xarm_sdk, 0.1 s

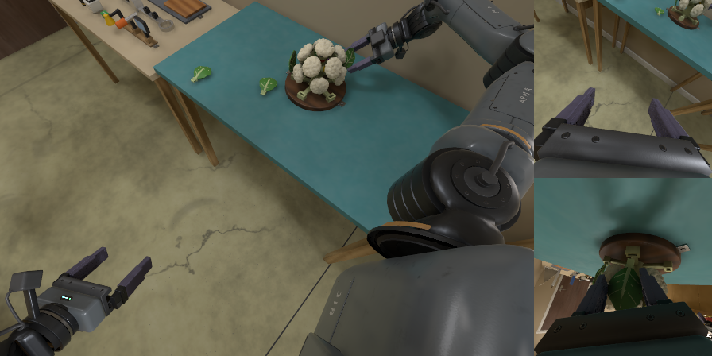R 282 -777 95, 70 27 -66, -59 74 -32, 56. L 464 69 126, 20 -72 -66, -94 -33 7, 94. Base. Camera 190 -52 609, 21 -36 -91, -87 -50 0
right.set_servo_cartesian([282.3, -776.6, 95.0, -154.3, 42.7, -123.2])
right.set_gripper_position(510)
left.set_servo_cartesian([463.6, 68.9, 125.8, 173.9, -48.3, -66.2])
left.set_gripper_position(850)
base.move(0.0, 0.0, 0.0)

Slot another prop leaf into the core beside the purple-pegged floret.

right.set_servo_cartesian([284.5, -774.2, 90.0, -154.6, 42.2, -123.4])
right.set_gripper_position(497)
left.set_servo_cartesian([463.8, 69.0, 125.7, 173.9, -48.3, -66.2])
